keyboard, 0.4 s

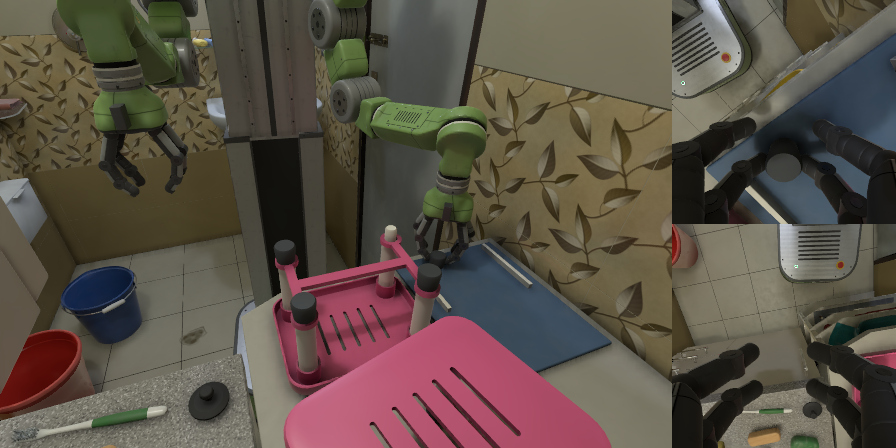R -303 255 521, 0 100 0, 98 0 18, 39, tips 18 -28 147, 18 27 146, -18 27 146, -18 -27 146. L 216 453 588, 0 100 0, 95 0 -32, 47, tips 18 31 147, 18 -32 147, -18 -20 150, -18 21 150. Base. Camera 487, 0 55 84, 100 1 0

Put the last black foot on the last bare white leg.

L> a16 r44 s15 q4
